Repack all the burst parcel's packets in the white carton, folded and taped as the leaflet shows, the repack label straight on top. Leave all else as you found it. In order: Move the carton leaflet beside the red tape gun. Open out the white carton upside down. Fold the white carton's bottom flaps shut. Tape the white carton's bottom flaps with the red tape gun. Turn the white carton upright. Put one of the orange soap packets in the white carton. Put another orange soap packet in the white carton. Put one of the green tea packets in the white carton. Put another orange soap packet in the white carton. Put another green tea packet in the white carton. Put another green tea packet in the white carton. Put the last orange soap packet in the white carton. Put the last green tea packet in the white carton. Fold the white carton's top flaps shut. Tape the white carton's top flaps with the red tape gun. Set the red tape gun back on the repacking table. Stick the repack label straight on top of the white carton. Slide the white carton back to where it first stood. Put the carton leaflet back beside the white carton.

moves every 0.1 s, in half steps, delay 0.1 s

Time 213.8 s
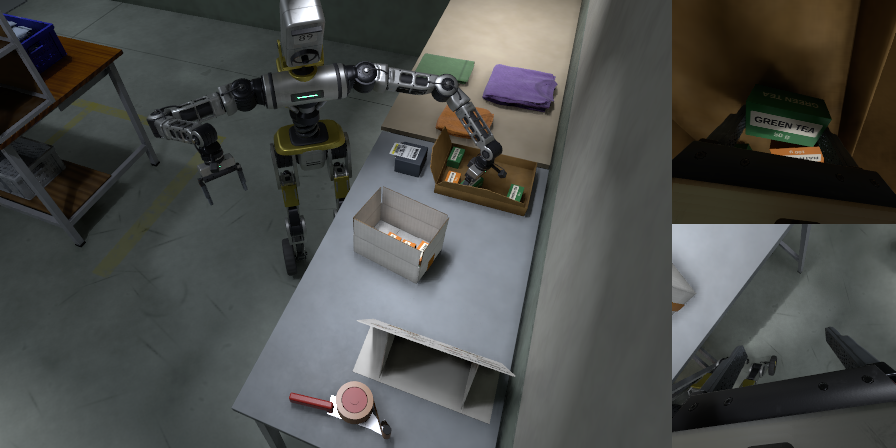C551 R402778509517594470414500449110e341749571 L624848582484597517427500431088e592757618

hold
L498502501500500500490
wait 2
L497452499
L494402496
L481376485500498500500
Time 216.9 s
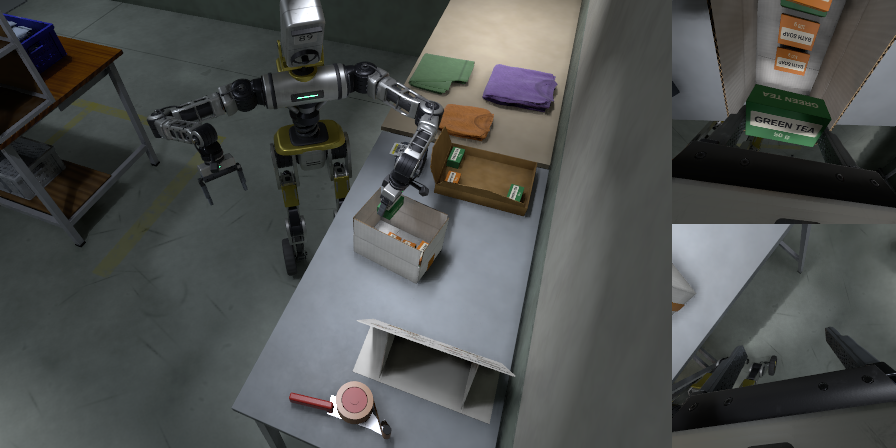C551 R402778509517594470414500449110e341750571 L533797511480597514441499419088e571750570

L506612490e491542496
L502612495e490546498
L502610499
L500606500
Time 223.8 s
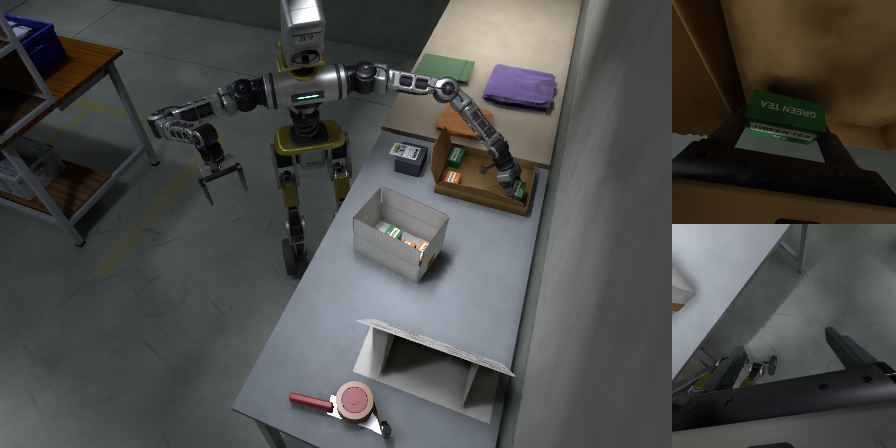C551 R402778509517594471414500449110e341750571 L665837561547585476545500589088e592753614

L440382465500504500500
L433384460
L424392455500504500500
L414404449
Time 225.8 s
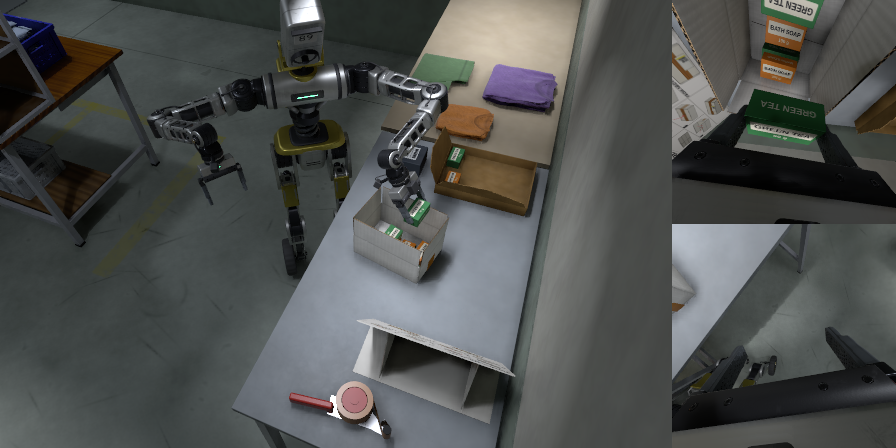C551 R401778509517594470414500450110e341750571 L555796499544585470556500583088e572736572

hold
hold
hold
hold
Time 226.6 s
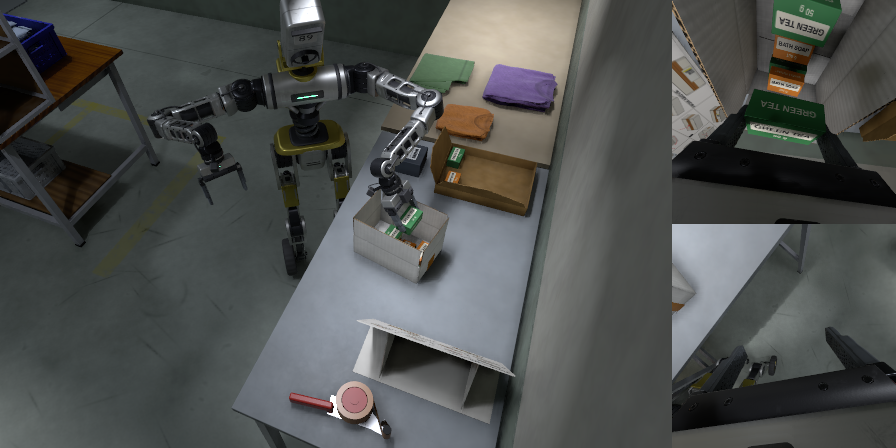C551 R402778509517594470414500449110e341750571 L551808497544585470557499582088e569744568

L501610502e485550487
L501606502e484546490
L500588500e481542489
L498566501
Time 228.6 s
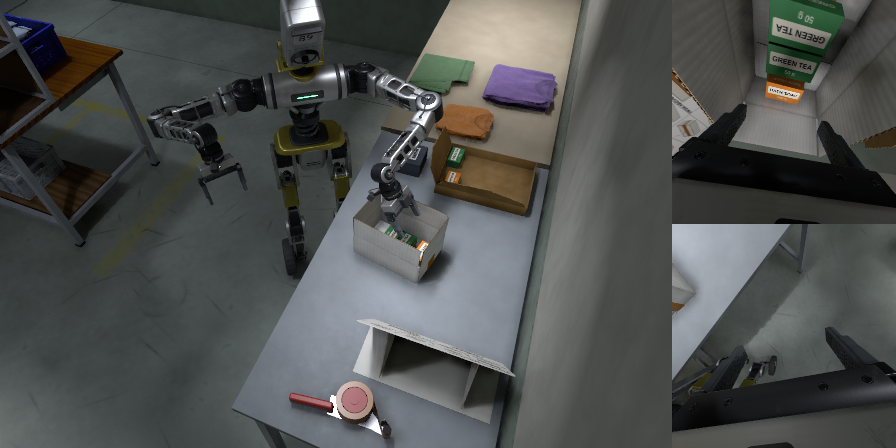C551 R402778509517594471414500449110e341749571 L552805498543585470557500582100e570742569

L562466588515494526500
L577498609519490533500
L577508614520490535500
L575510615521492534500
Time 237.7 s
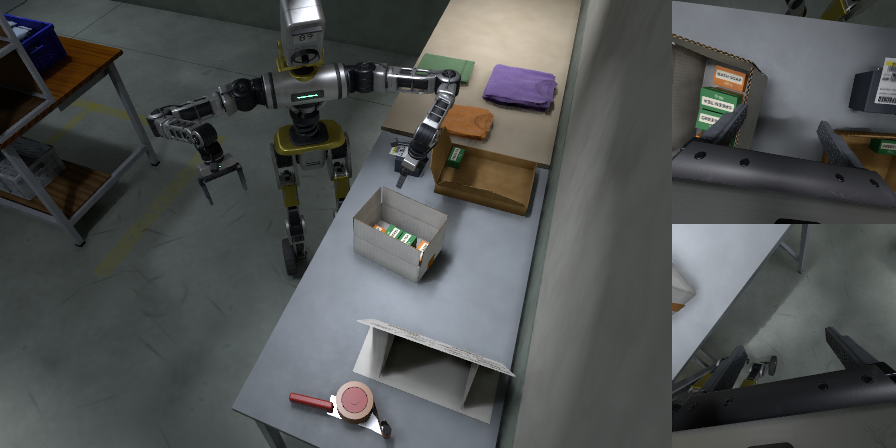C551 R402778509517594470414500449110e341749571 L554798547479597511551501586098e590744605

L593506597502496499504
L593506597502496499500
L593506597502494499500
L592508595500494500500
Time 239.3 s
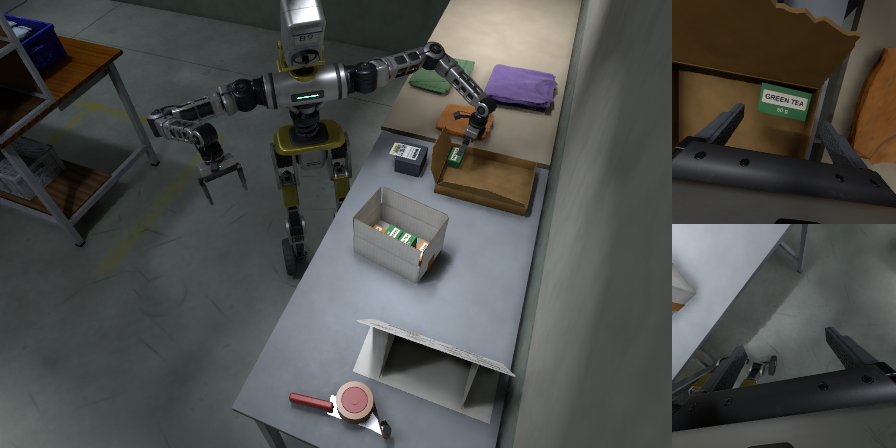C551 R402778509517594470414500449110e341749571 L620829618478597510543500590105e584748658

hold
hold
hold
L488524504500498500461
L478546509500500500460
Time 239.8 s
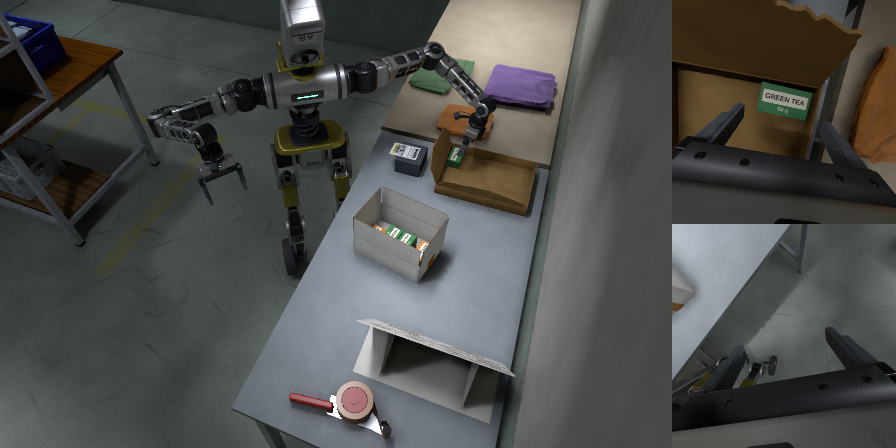C551 R402778509517594470414500449110e341749571 L620830618478597510543500590105e584748658

L479548508500500500460
L487540504500500500478
L495530503
L497520499e502506495
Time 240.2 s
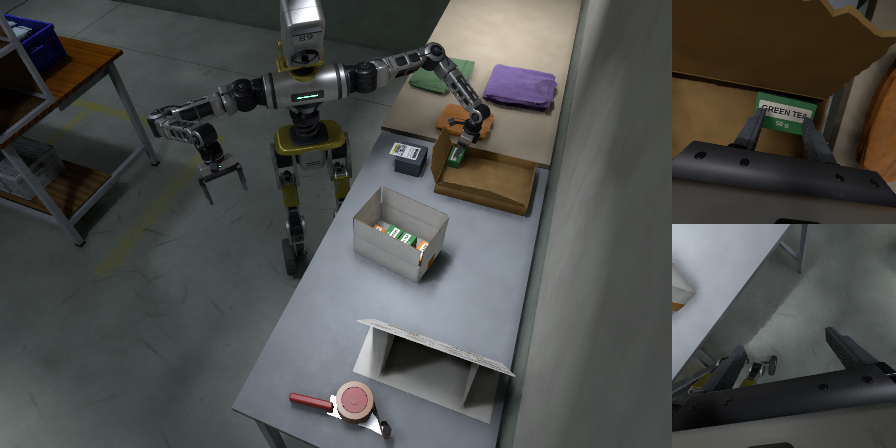C551 R402778509517594470414500449110e341749571 L616839619478597511543500590050e584748657

L496510491e504510494
L493504481
L490504476
L491502478500500500510
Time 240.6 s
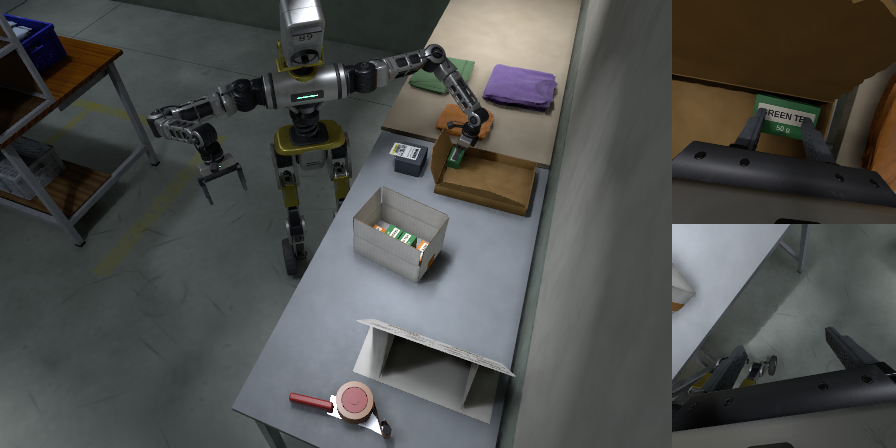C551 R401778509517594470414500449110e341749571 L615841617478597511543500590050e585749655

L495490485
L499478494500500500540
L500474500500500500540
L498478501500500500517
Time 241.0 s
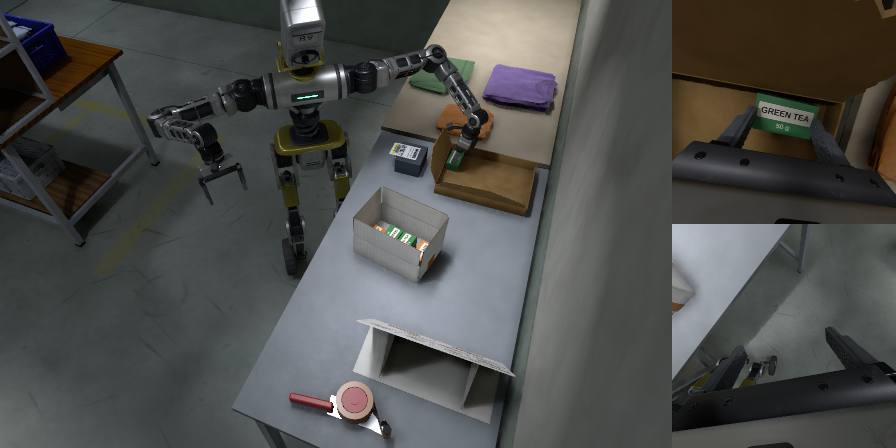C551 R402778509517594470414500449110e341749571 L614839615478597511543500590090e585749656

L500488500
hold
L500500500
hold
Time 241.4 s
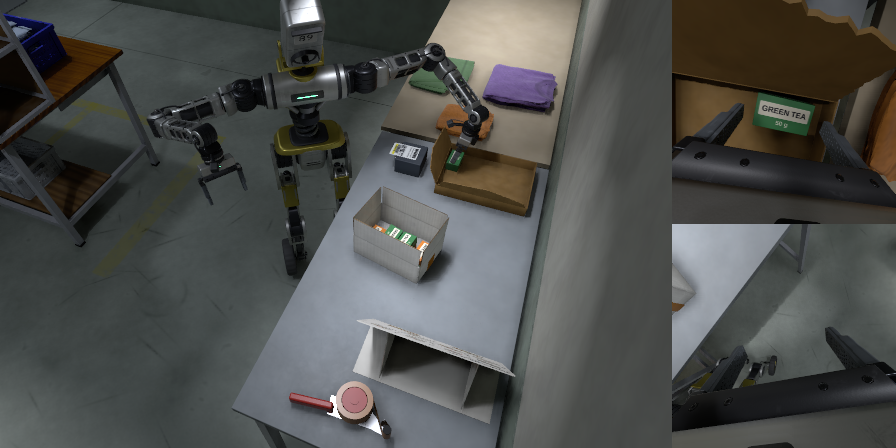C551 R402778509517594470414500449110e341749571 L614836615478597511543500590107e584749657

L500504500
L504524498
L504544496500502500500
L500552500
L495546503500500500493
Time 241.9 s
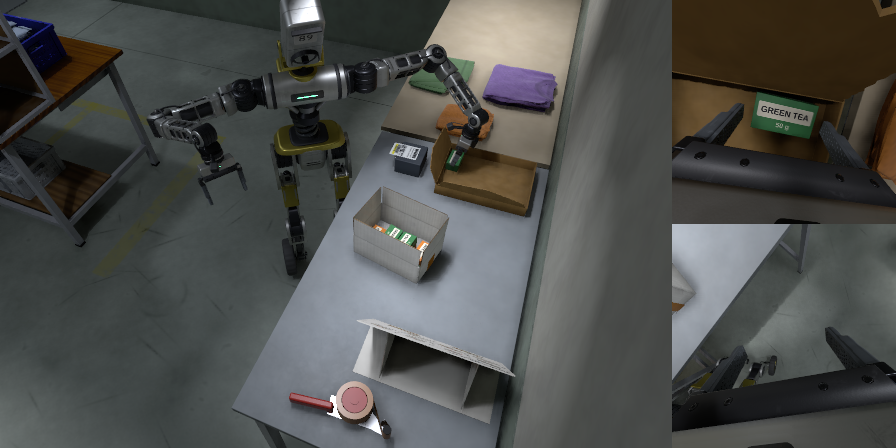C551 R402778509517594470414500449110e341749571 L615841614478597511544500590107e586749654

L493530504
L496514502500500500478
hold
hold
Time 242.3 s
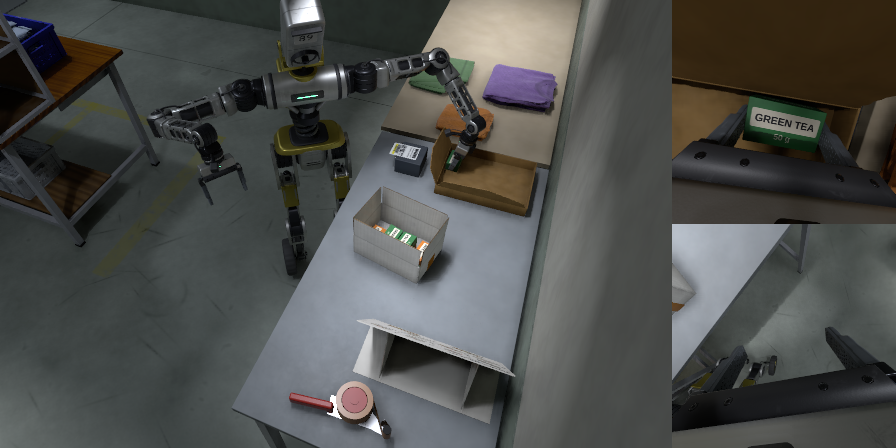C551 R401778509517594470414500449110e341749571 L614848615478597511544500590089e587749650

hold
hold
L500504500498500501490
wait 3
L497454499
L493402495e474496560
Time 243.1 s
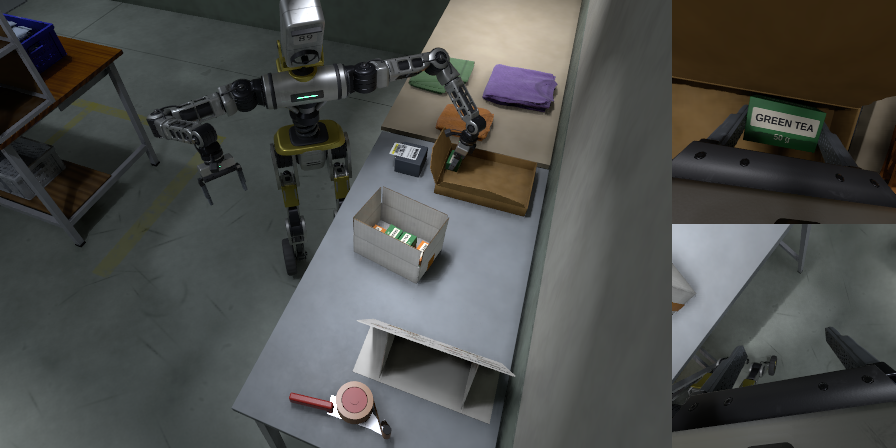C551 R401778509517594470414500450110e341749571 L614847615478597511544500590088e587749650

L481376480500502500500e475492553
L463376462e483490533
L452380448502504499500e492492515
L446386442503504501500e499498503
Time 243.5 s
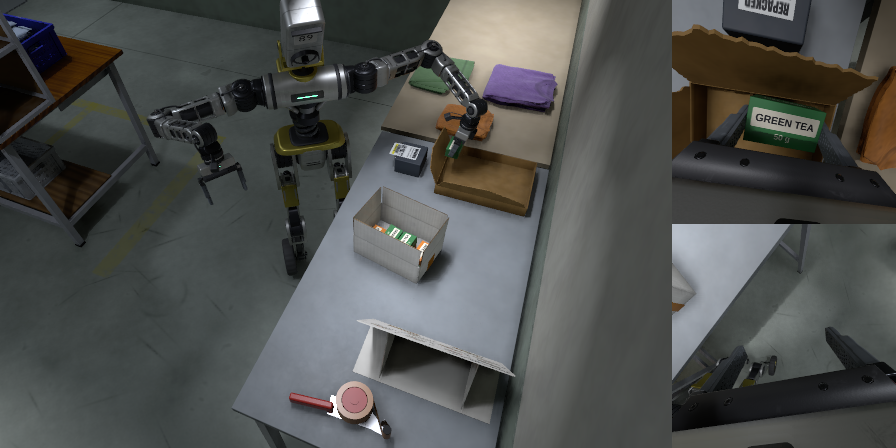C551 R402778509517594470414500450110e341749571 L608821609479597510545500589088e582748661

L438392433501504502500
L430404423501504502500
L422426414501504502500
L413446405501504502500
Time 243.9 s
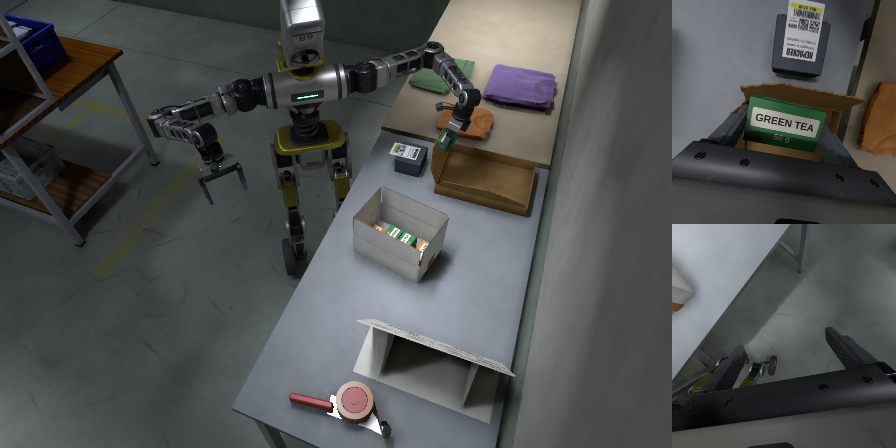C551 R402778509517594470414500449110e341749571 L595800594479597511547500588088e584747658

L407470399500506500500
L406490397
L405502395498504501500
L404504396499504503500
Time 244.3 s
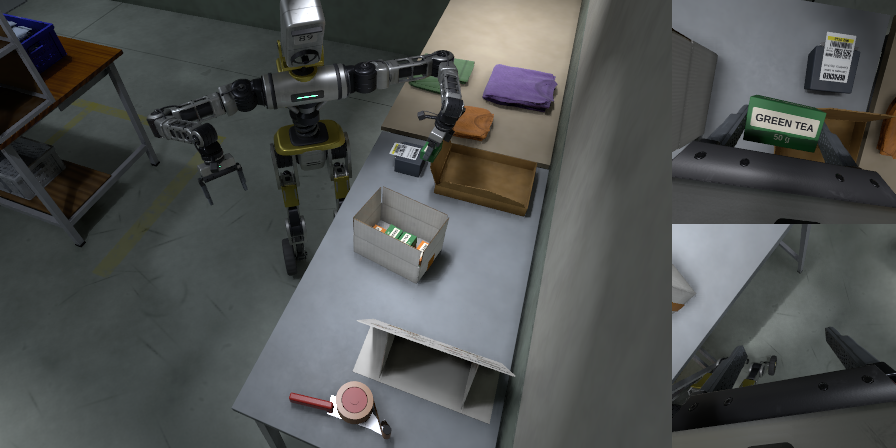C551 R402778509517594470414500450110e341749571 L575794572480597513550499586088e591746640

L404504396499504503500
Re498500501 L405504395498504501500e493492369
L405504395e480488369
L405502395500504500500
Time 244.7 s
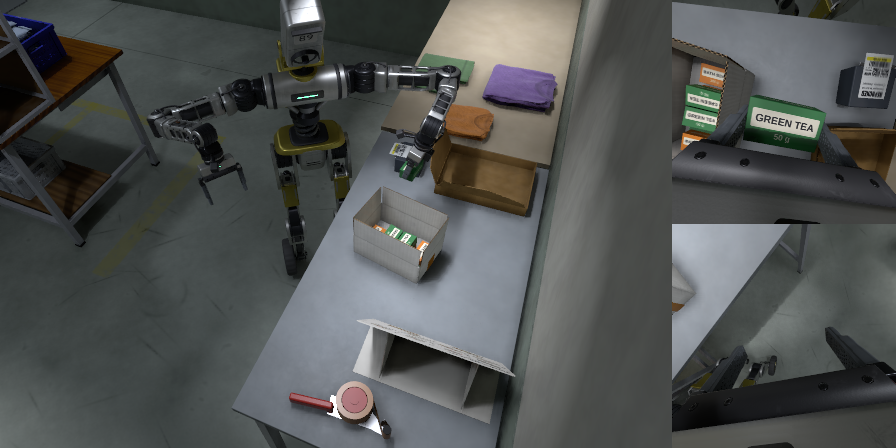C551 R402778509517594470414500450110e341749571 L554795550479597513553500585088e592745613

L405504393500504500500
L405504393498504501500
L407504394497504499500
L413504402497504499500e422496396
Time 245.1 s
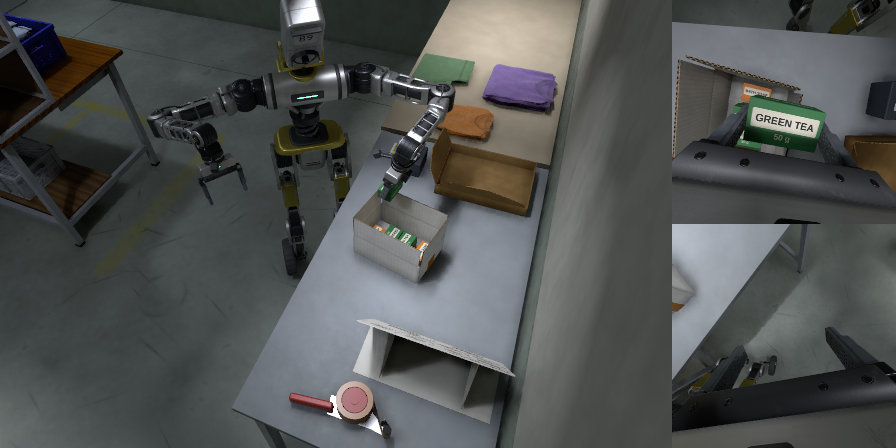C551 R402778509517594470414500450110e341750571 L533796527480597514556499583088e582744585

Re500498500 L445504438
L481500476
hold
hold
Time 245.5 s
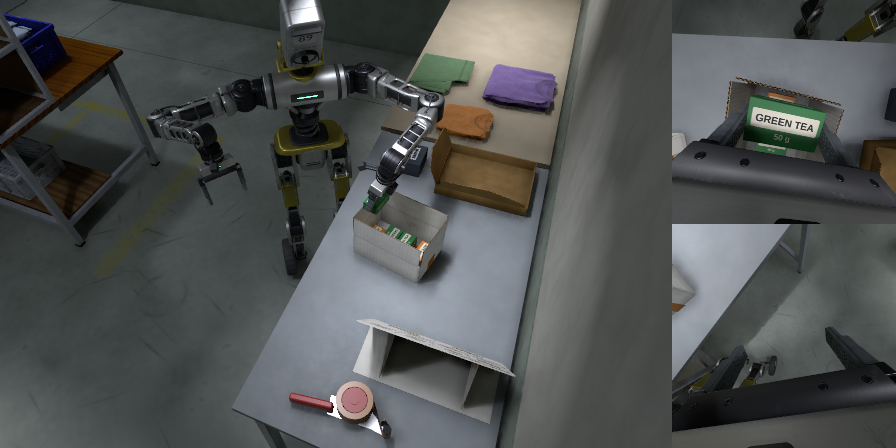C551 R402778509517594470414500449110e341749571 L523796516480597514557500582088e571743570

hold
hold
L503544501
L502590499
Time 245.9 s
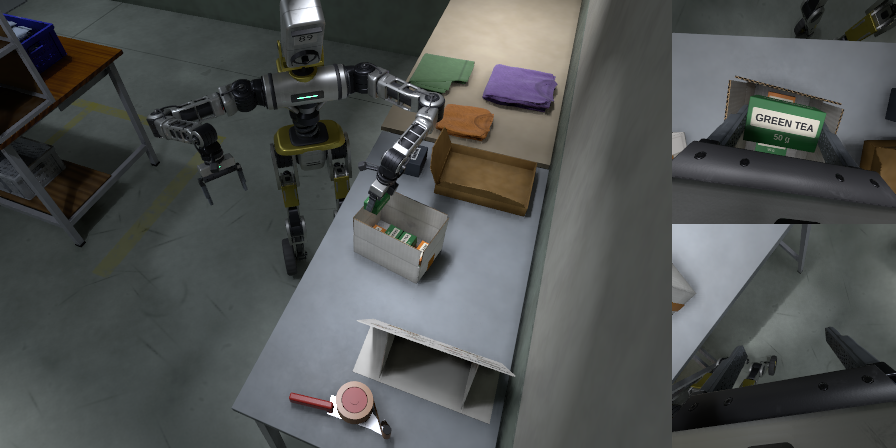C551 R402778509517594470414500449110e341749571 L524797516480597513557500582088e571743571

L502614499
L500612500
L500610500
L500604500e487542495
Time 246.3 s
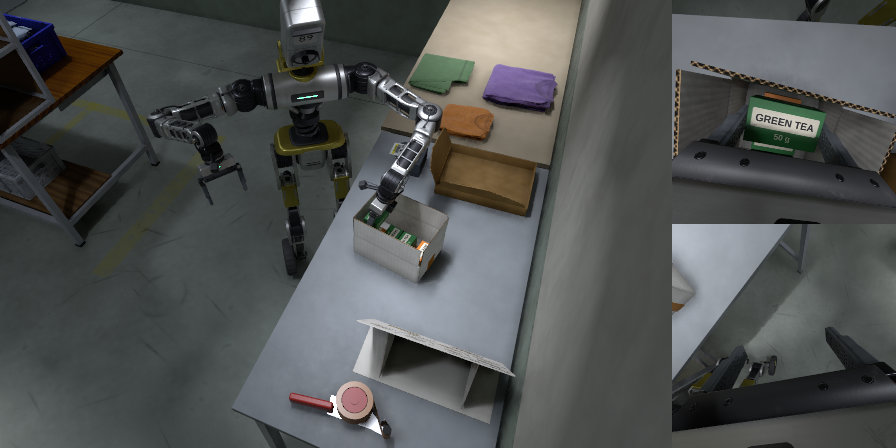C551 R402778509517594470414500449110e341749571 L524821516480597514557500582088e570753570

L500588500
L500566500
L500538500
L500516500500500500512
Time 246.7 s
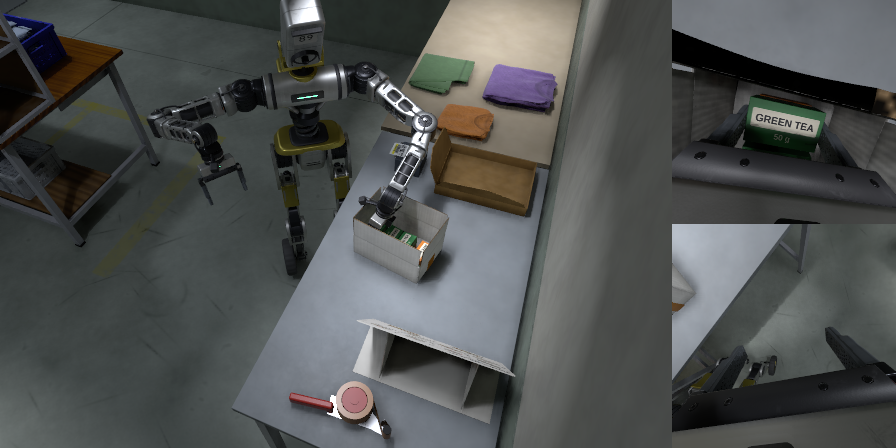C551 R402778509517594470414500449110e341749571 L524839516480597514557500582088e567762569

hold
hold
hold
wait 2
R550498520503510496493 L500454500
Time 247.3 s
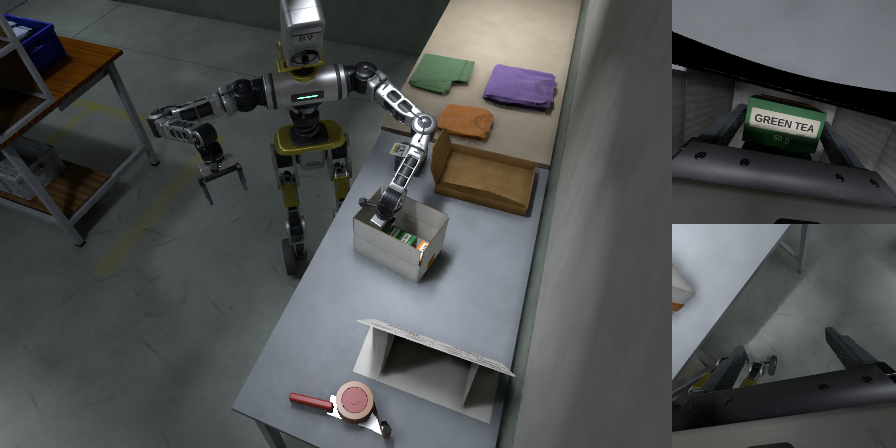C551 R402778509517594470414500449110e341749571 L524840516480597514557500582100e567763569

R601496541505518493487 L500408500
R623494550505522493500 L502378499e522438509
R621496549507522492493 L500366500
R619496550507522492500 L496360497500498500500
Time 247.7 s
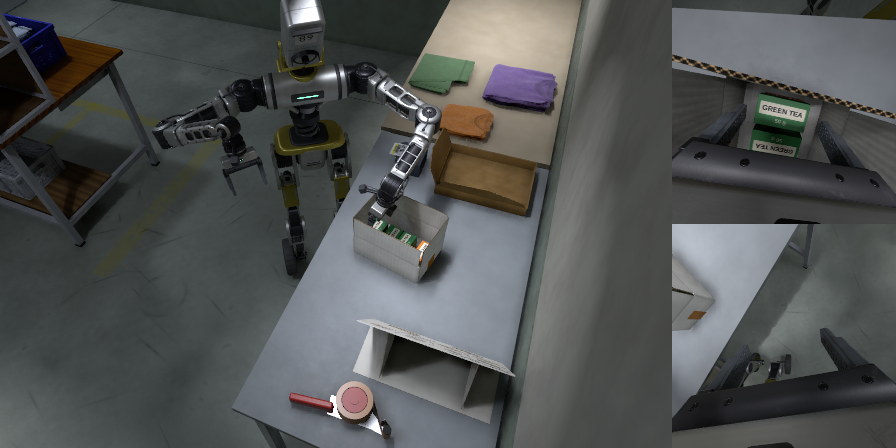C551 R425777519518594472407506463090e352753555 L524816516480597513557500582100e571752570

R621496549507522492493 L489366487501494502503
R622496549506522490500e604484417 L468388458501482502500e469450469
R621496549506522490493e600454432 L442412424501470502505e430454441
R618496549506522490500e607444440 L426426405503464501500
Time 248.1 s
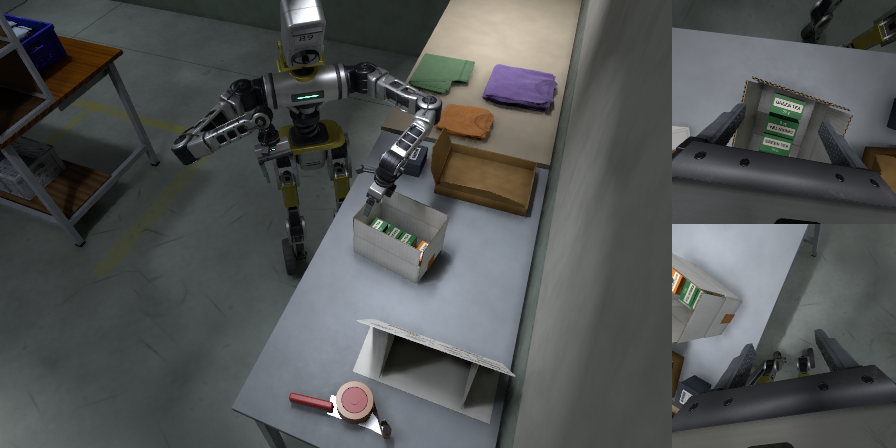C551 R448776528519594473403512477076e368753540 L519793510478597511549501587107e569743568

R615496548507520492494 L425434403501462502503
R601496541507518492500e605466468 L436446416498466501500
R584498534505516493500e587470481 L449456429500472500500
R573498531504514494493e579484488 L453460436500474500500
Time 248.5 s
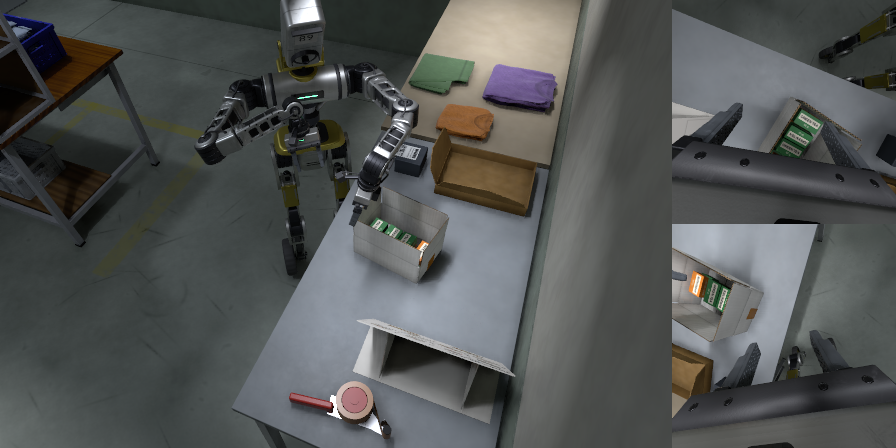C551 R471775538519595474402518492070e392743530 L505779491475597507525500597110e547736555

R586496533505516493500e595488493 L466474454498482501500
R605494541506518490493
R621496549506520490500
R621496549505520493500
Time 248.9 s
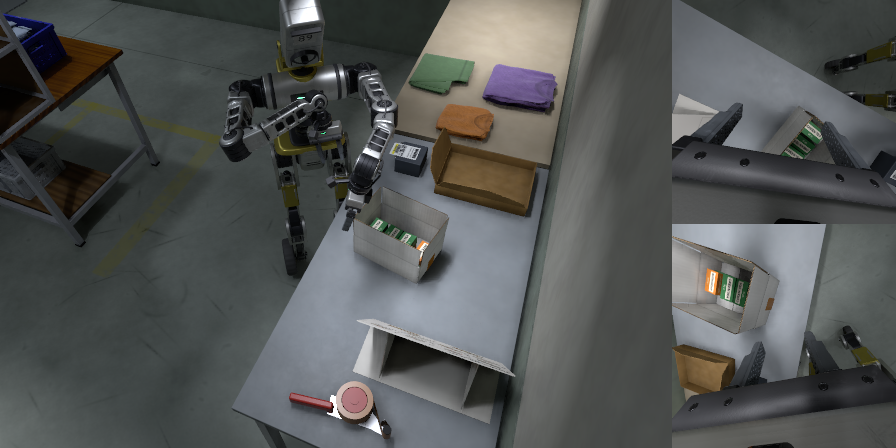C551 R491775546521595475403523505056e413739528 L499775483474597504515500599110e531733550

R584496534504516494500
R534498514 L497500499
hold
hold
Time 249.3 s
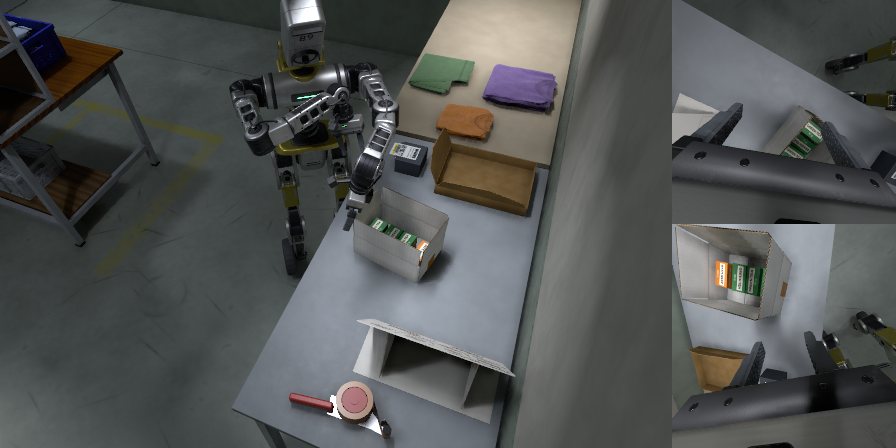C551 R506774552522594475404526515056e432738532 L499775483474597504515500599110e531733550

hold
hold
B498500497
B492500486
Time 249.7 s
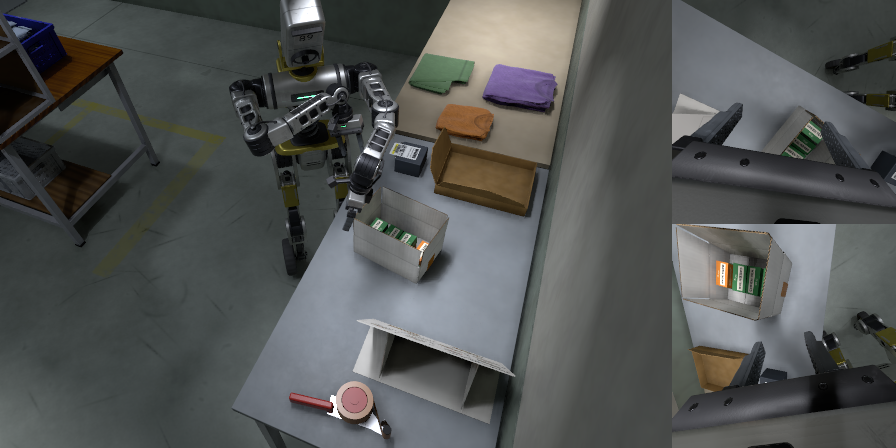C551 R505774552522594475405526515056e431738532 L499775483474597504515500599110e531733550

B482501469
L496498502 B472501453
R497498504 B467501443
L496498502 B466501443
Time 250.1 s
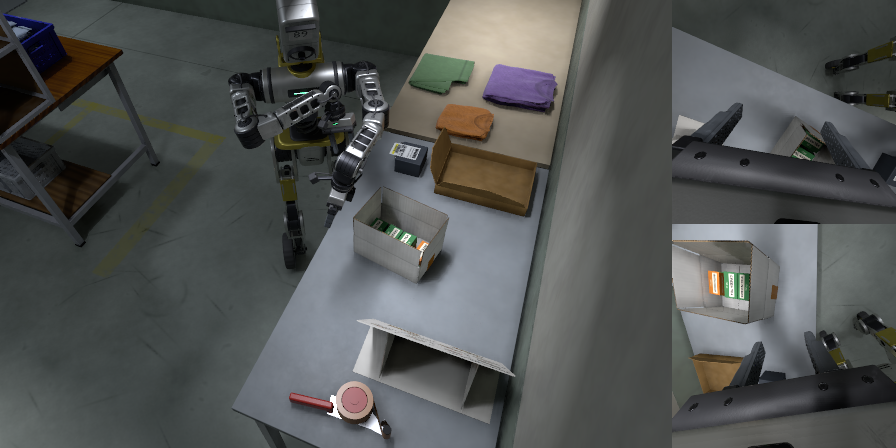C551 R496774557519594473407526525056e423738541 L483775489475596507525500597110e523733552

B471502450
B480501465
L504502498 B492501483
B504500491
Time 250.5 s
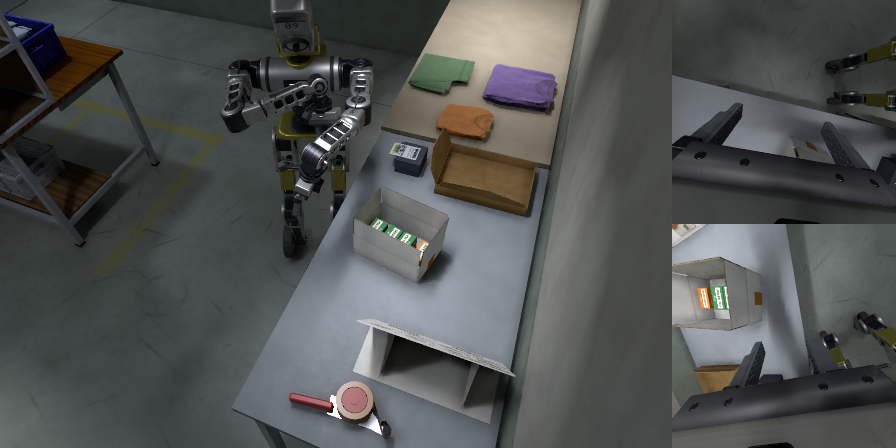C551 R486774564516594471411526536056e410738560 L463774499476597509538500593110e510733556

L504504496 B516500484
L501502497 B526499469
L495502498 B536498454
B544498443
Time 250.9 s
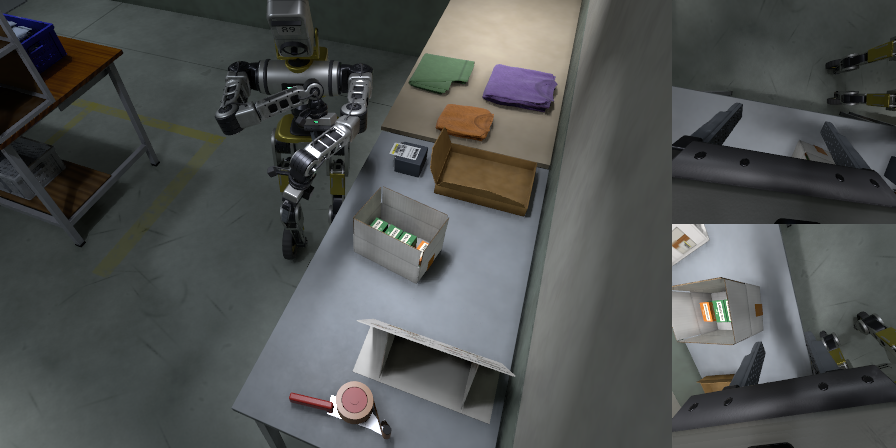C551 R480774554513594470413526542056e405738558 L454775491476597511544500590110e506733548

B551497435
L499502498 B555496429
R497500499 L497500499 B558496426
B557496426
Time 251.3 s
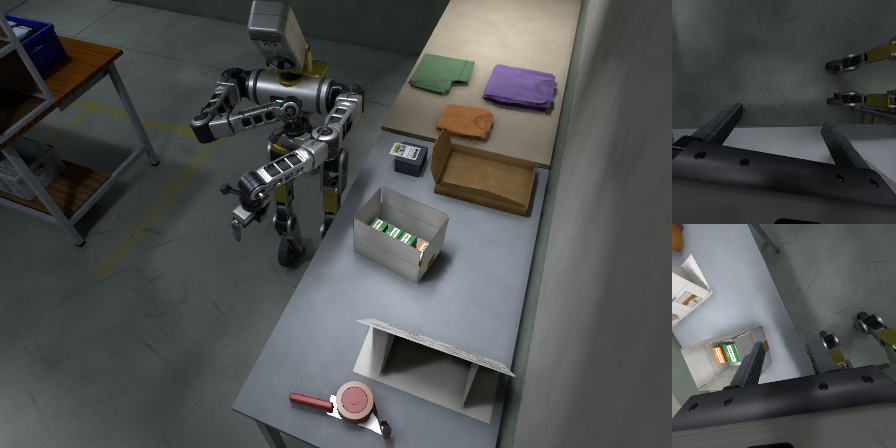C551 R458774530507594468423526559056e386738549 L419775473479597516561500579110e483733520

B555496429
B550497435
B544498444
B535498454
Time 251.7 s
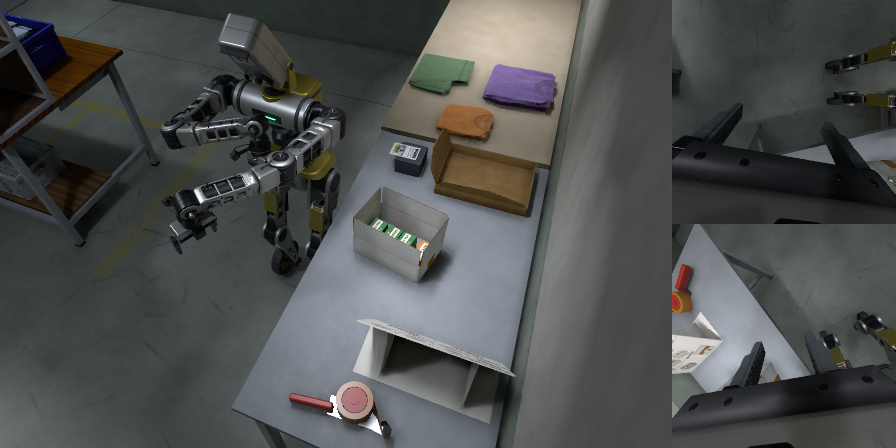C551 R428774508500594467439526575056e359738542 L377775461484597520577500564110e445733490

L503498501 B525499467
L503498501 B515500481
R505500502 B507500496
L506498499 B508500510
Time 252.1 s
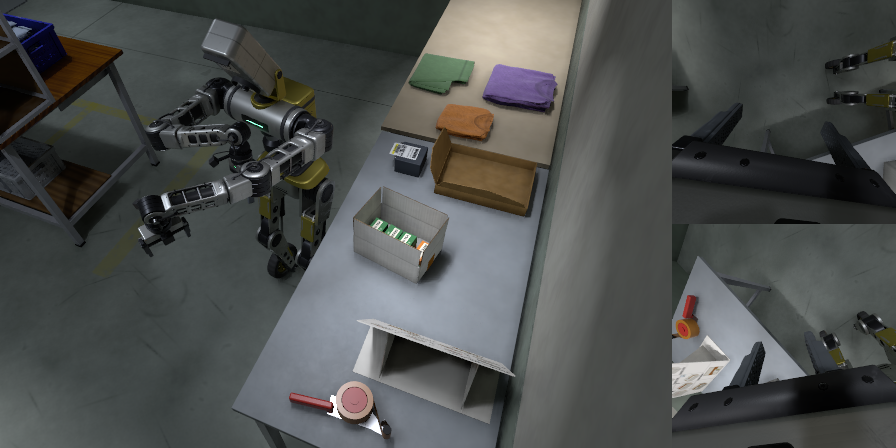C551 R418774503498594467444526578056e352738541 L364775459485597521581500558110e434733484

B516500524
L500502496 B528501538
R499502494 L499504494 B539502550
B547503560
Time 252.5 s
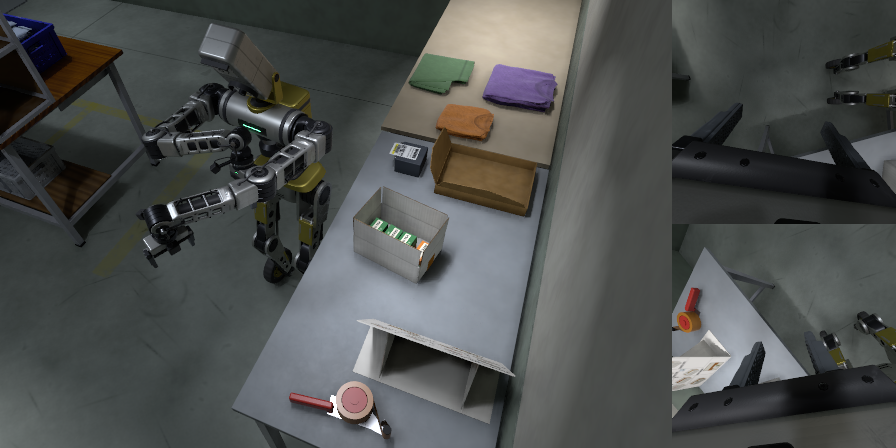C551 R421774495501594467437526573056e352738531 L371775447483597519576500565110e438733478

B552503567
L502502499 B554503572
B555504574
L502500499 B555504573
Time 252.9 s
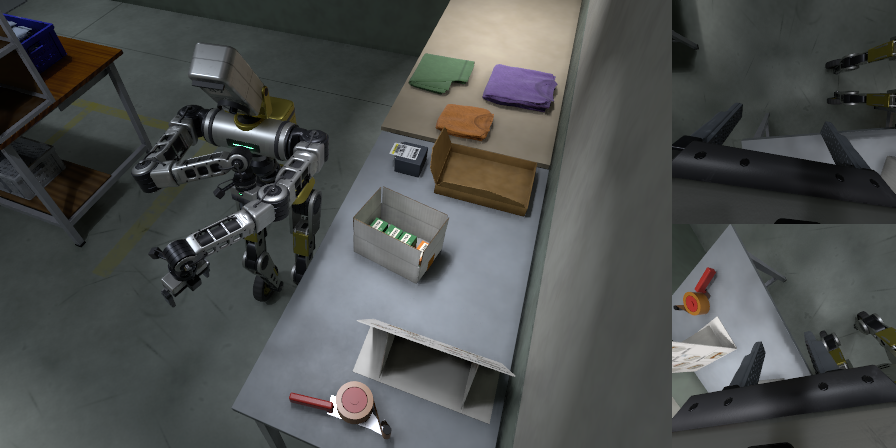C551 R430774470508594468422526557056e356738486 L393775412479597515559500581110e453733456

R503500501 B552504569
B547503563
B539502553
L499498503 B531501542
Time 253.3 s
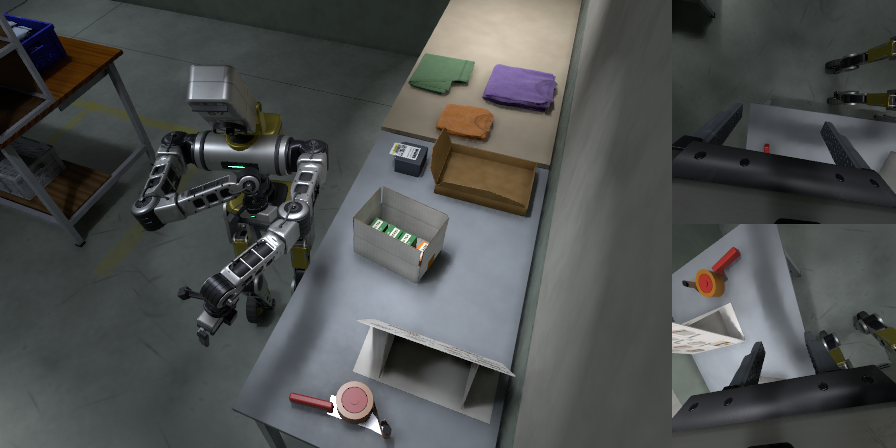C551 R443774452514595470413526541056e366738454 L418775388476596511542500591110e467733443

L497498504 B521501529
R498498501 B511500515
R496498502 L497498504
hold
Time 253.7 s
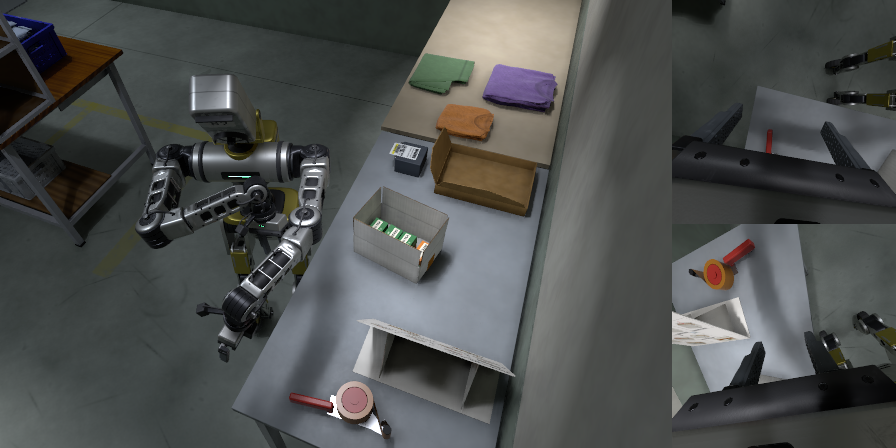C551 R447774447516595471410526536056e370738445 L425775382476596510537500593110e471733440

hold
hold
hold
B500500502
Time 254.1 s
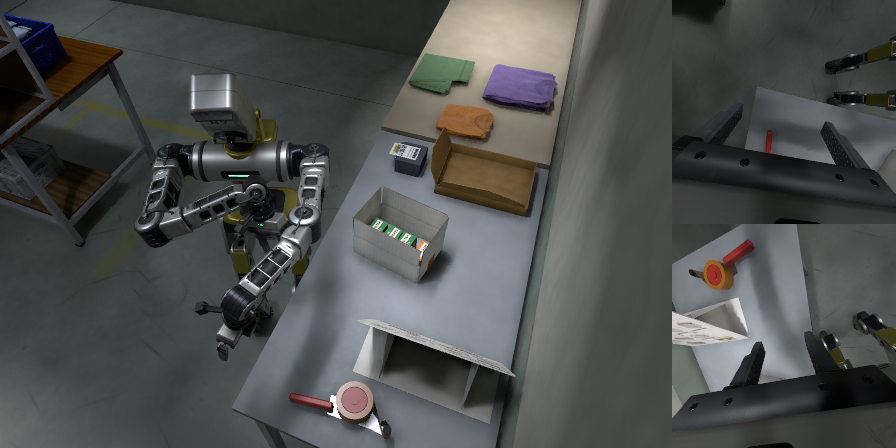C551 R446774448516594471410526536056e370738445 L425775383476597510537500593110e471733440

B500500507
B501500515
B501500524
B501500532
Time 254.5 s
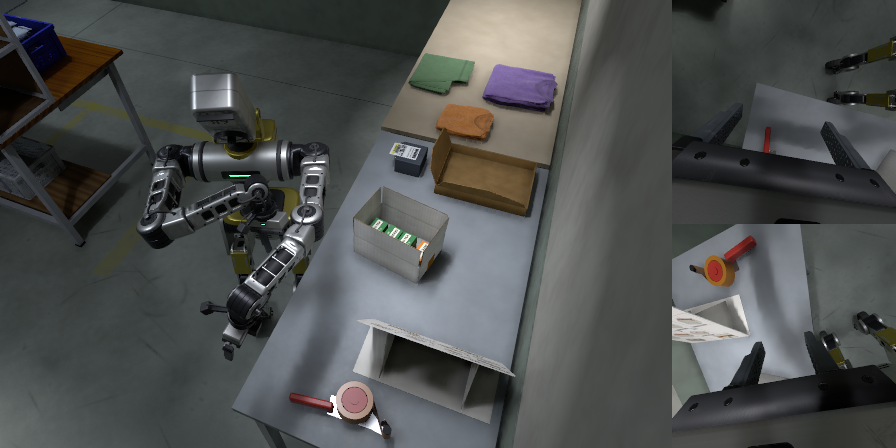C551 R449774449517594472409526533056e372738444 L429775383476597509534500594110e473733441

L503500501 B502500538
R501500502 B502500545
B502500551
R503500501 B502500558
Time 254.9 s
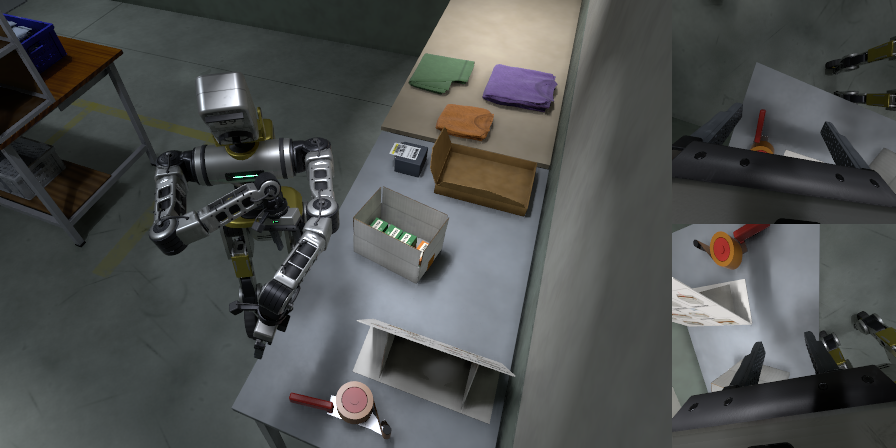C551 R458774452520594474406526522056e381738438 L447775384475597506523500597110e483733447

B503500563
B503500568
B503500572
L501500502 B503500576
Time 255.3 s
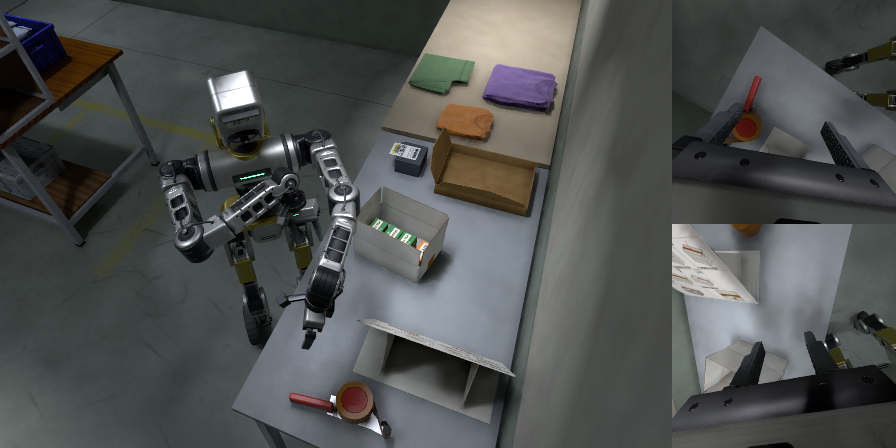C551 R475774461525594479403526501056e405738431 L479775392474597500501500600110e501733463

B503501579
B503501581
B503500583
B503500584
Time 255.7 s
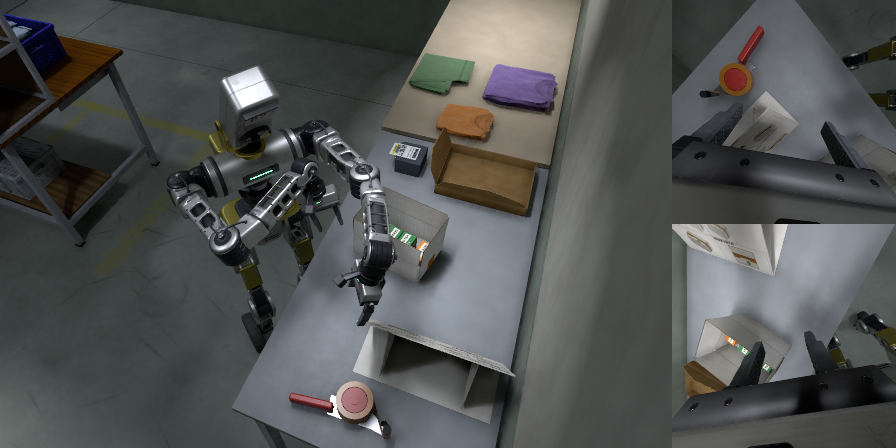C551 R490774475529594486406526477056e429738428 L510775410475597494476500597110e515733484

L500498500 B504500584
B504500583
B503500582
B503501580
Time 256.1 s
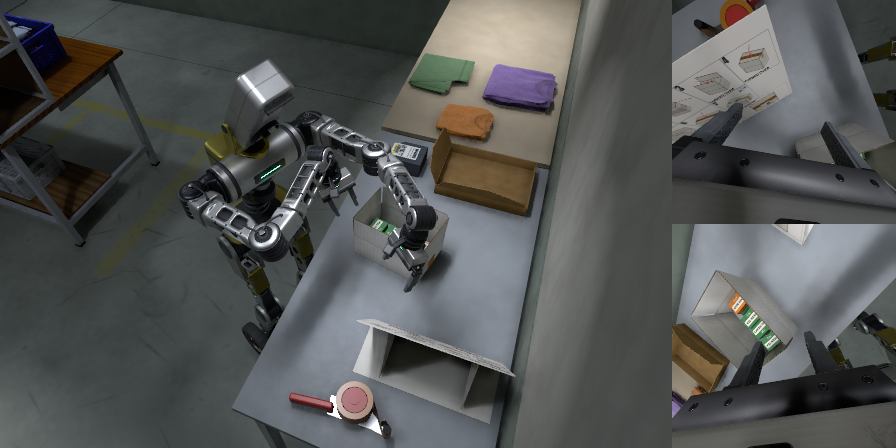C551 R500774490532594492413526457056e448738431 L535775431477596488455500590110e522733501

L498500501 B503501577
B503500573
B503500569
B503500565
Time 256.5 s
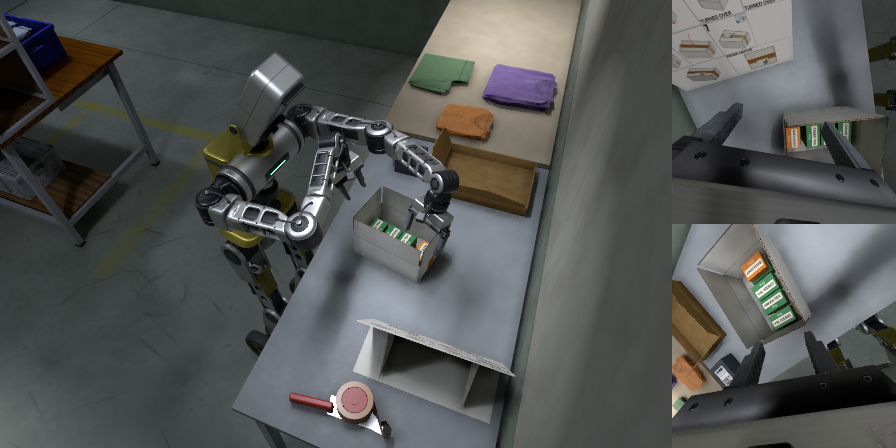C551 R507774511533594501427526437056e475738441 L556775462480597483434500575110e526733529

B502500560
L500500500 B502500554
B502500547
L499500498 B502500540
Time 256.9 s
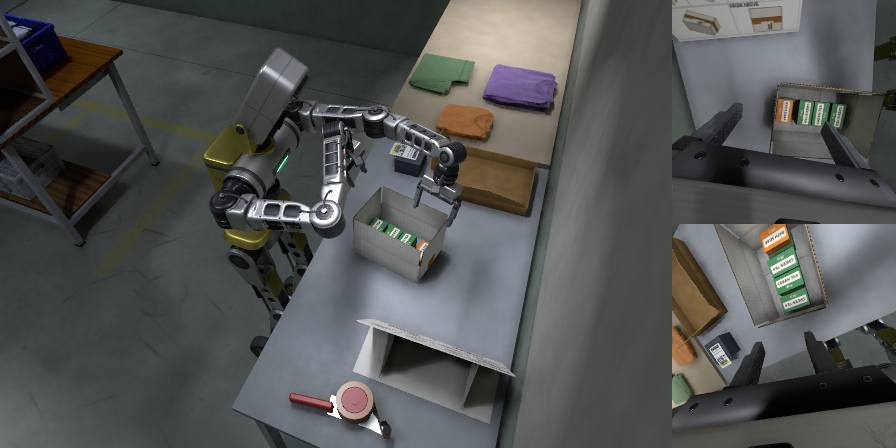C551 R509774523532594506437526426056e486738448 L564775482483596480424500565110e524733543

B501500533
R499500498 L499500498 B501500526
B501500518
L498500496 B500500510
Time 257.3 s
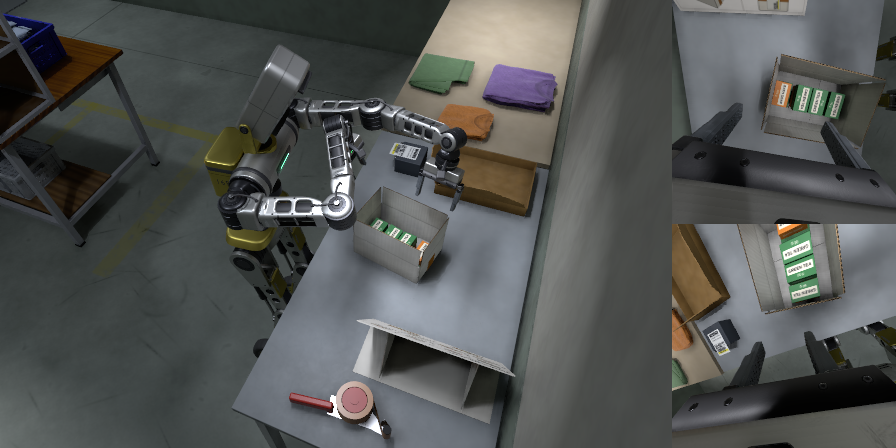C551 R509774531532594509445526421056e494738455 L568775495485597478418500557110e522733553

hold
hold
hold
R502500499
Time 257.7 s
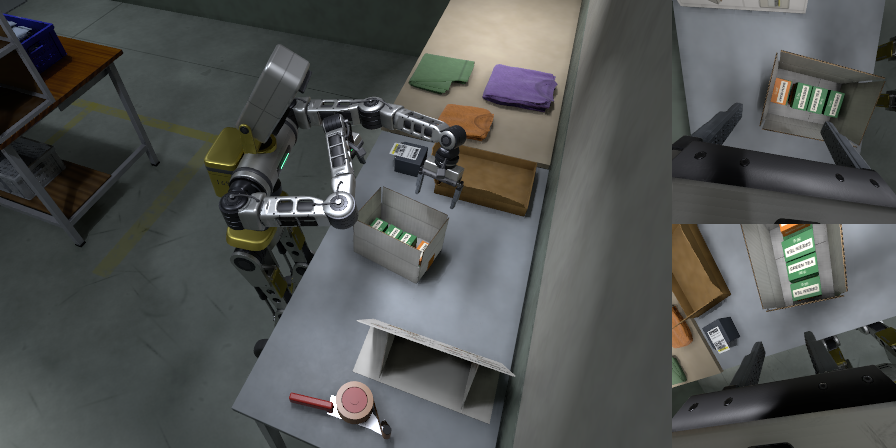C551 R509774531532594509445526420056e495738456 L568775496485597478418500557110e522733554

hold
hold
R503544496
R505588493500502500500 L500508500
